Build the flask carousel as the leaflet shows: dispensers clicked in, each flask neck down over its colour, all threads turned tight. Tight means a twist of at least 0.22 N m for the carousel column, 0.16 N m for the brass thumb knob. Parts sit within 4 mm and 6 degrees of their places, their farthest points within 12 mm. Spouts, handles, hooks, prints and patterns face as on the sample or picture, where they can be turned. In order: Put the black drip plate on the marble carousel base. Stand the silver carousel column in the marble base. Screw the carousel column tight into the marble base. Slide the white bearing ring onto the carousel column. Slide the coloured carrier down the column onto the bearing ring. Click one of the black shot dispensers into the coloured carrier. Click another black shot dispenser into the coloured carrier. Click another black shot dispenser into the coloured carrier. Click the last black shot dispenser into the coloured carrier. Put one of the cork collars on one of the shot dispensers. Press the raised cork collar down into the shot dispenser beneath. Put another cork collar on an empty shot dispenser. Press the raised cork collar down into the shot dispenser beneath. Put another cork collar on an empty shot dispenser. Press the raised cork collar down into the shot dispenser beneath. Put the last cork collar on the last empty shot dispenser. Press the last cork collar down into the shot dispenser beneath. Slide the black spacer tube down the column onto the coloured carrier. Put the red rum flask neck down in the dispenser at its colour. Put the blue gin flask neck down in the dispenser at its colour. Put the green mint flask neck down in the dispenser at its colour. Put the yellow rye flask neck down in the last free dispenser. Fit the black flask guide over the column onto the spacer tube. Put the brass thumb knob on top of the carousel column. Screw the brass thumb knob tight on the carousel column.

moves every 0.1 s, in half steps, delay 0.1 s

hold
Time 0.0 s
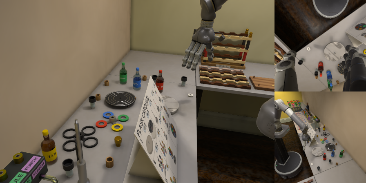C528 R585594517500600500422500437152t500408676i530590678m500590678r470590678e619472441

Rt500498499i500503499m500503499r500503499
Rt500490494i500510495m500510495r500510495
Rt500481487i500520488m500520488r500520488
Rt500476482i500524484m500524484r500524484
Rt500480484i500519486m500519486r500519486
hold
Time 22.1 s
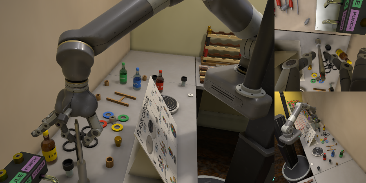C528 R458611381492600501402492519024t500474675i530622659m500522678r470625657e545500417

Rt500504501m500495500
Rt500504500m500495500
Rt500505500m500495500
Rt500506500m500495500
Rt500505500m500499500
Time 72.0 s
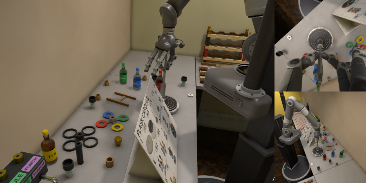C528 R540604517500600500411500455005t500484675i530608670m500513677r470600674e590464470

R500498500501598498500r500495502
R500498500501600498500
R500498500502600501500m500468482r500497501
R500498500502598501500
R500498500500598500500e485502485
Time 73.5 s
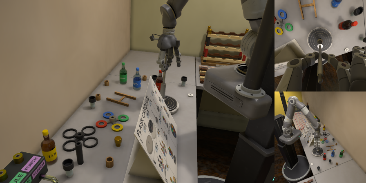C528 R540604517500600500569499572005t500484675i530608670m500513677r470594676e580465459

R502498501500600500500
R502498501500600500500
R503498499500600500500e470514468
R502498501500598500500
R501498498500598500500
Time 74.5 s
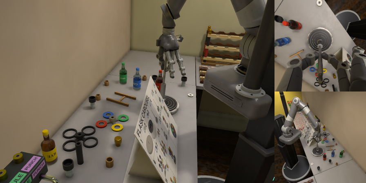C528 R540604517501600500544499410005t500484675i530608670m500513677r470594676e563475442

R501498498500556500500e458542461
R500498500500530500500
hold
hold
Rt500516493m500476489e492508492
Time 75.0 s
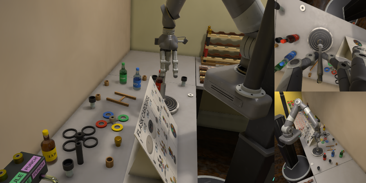C528 R540604517500600500508500400005t500484675i530608670m500513677r470594676e555483434

R500498500500498500500t500505498m500493497e488514488
R501498498500492500500t500499500m500501500e493510491
R501498498500482500500t500498500m500502500e498504495
R502500501500468500500t500497500m500503500
R502500501500450500500t500496500i500501499m500504500r500502499
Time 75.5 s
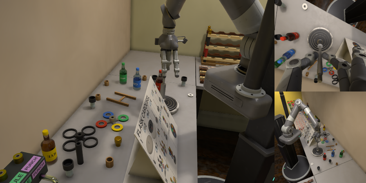C528 R540604517500600500518500402010t500482676i530608670m500515678r470594676e553485432

R502500501500426500500t500495500i500508494m500505500r500515492
R502500501500408500500i500512491r500520489
R500500500500400500500i500511491m500503500r500517490
R500498500500398500500i500509493r500514490
R500498500500398500500i500506495r500511491e553462550
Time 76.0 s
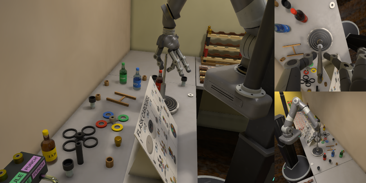C528 R540604517501600500584500445020t500477676i530619662m500521678r470613666e562476441

R502500501500398500500r500509493
R501500503498400499500i500502498
R500498500498400499500
R498498499500400500500
R500500500500400500500i500503497
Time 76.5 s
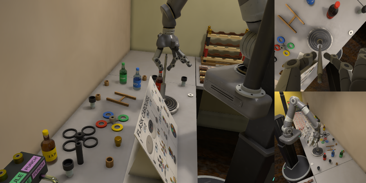C528 R540604517501600500592499540021t500476676i530622659m500521678r470624657e574468453

R500500500498398499500
R500500500497398501500
R500500500499400502500
R500498500500400500500
R500500500500400500500
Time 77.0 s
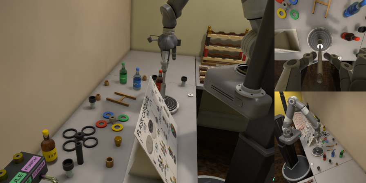C528 R540604517500600500517500599021t500476676i530622659m500521678r470624657e581465461

R499500502498400499500
R500500500498398499500
R500500500500398500500
R501500498500398500500e510498508
R501500498498400499500
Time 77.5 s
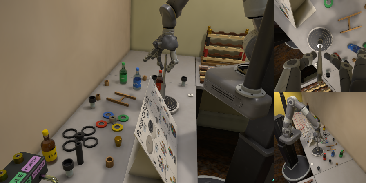C528 R540604517501600501427500568021t500476676i530622659m500521678r470624657e586464466

R500500500498400499500
R499498502500398500500
R500498500500398500500
R501500498498398499500
R501502498498400499500
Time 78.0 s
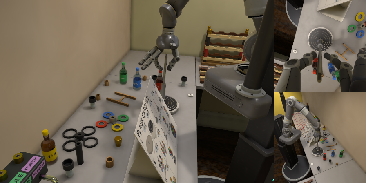C528 R540604517501600500403501476021t500476676i530622659m500521678r470624657e589464469

R502500501500400500500
R502500501500398500500
R501500498498400499500e506500507
R500500500498400499500
R500500500500402500500
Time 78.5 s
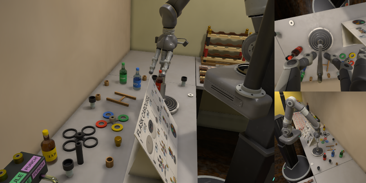C528 R540604517501600500465500406021t500476676i530622659m500521678r470624657e591464472

R502500501499426502500
R502500501500456500500
R500500500500480500500
R498500499500494500500
hold
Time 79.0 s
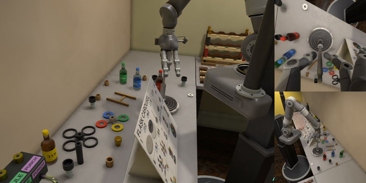C528 R540604517500600500515500401021t500476676i530622659m500521678r470624657e593463474

hold
Rt500503500i500502498m500497500
Rt500504500m500496500
Rt500504500
Rt500504500i500503497m500496500
Rt500504500m500496500
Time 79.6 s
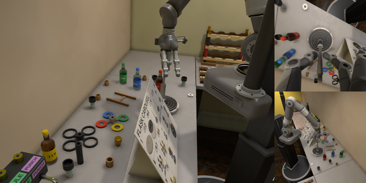C528 R540604517501600500515500401013t500480675i530621660m500517678r470624657e593463474

Rt500504500m500496500
Rt500502499m500497499
Rt500511495i500501499m500482492r500496504
Rt500521490i500497502m500468483r500493506
Rt500525487i500494505m500462477r500493506
Ri500493505m500464478r500492506
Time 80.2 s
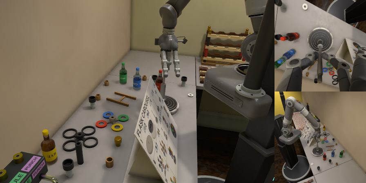C528 R540604517501600500515500401005t500484675i530616664m500513677r470620661e593464474

R500498500500508500500t500525487i500495503m500463478r500492506
R500498500500518500500i500496503r500492506
R500498500500534500500i500493504r500492505
R500498500500550500500i500493504r500493505
R500498500500572500500i500496502r500495503
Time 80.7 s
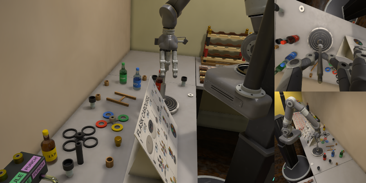C528 R540604517501600500495500400005t500484675i530607671m500513677r470608670e592464473

R500498500502592501500i500495502r500496502
R500498500502600501500i500495503r500499500e488498482
R500498500500602500500i500494503r500498501
R500498500500602500500i500495502r500496502
R500498500500600500500
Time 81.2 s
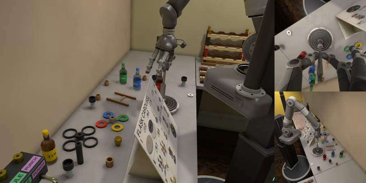C528 R540604517500600500424500435005t500484675i530600674m500513677r470604672e590464471

R500498500501602498500i500497501
R500498500501602498500r500497501
R500498500502602501500
R502498501502600501500r500497501
R501498503500600500500r500497501
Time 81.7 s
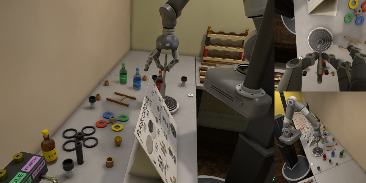C528 R540604517500600500407500536005t500484675i530595676m500513677r470597675e587464467

R501498503500602500500e484504482
R502498501500602500500
R502498501501600498500
R502498501501600498500
R502498501502602501500
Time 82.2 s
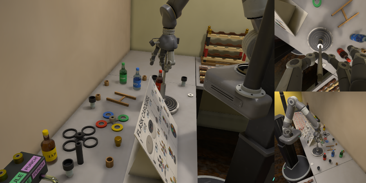C528 R540604517501600500469500595005t500484675i530595676m500513677r470595676e583465464

R502498501502602501500
R502498501500600500500
R502498501500600500500e478508476
R502498501500602500500
R502498501500602500500
